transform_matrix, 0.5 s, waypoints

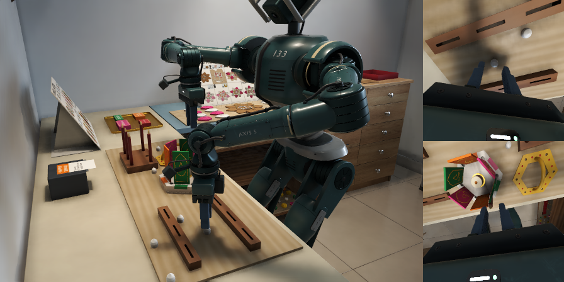R 379 -45 976, 0 0 -100, -1 -100 0, 25. L 475 284 833, -1 0 -100, -51 -86 0, 38. Base. Camera 754 944 1294, -39 -86 -34, -91 41 -1
right matrix: 1.000 -0.013 -0.002 0.379 -0.013 -1.000 0.002 -0.045 -0.002 -0.002 -1.000 0.976; gripper: 0.025
left matrix: 0.862 -0.506 -0.007 0.475 -0.506 -0.863 0.002 0.284 -0.007 0.002 -1.000 0.833; gripper: 0.038
base: 0.000 0.000 0.000

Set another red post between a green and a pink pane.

right matrix: 0.988 -0.157 -0.003 0.473 -0.158 -0.988 -0.002 -0.148 -0.003 0.002 -1.000 1.009
left matrix: 0.862 -0.506 -0.008 0.475 -0.506 -0.862 0.002 0.284 -0.008 0.002 -1.000 0.833
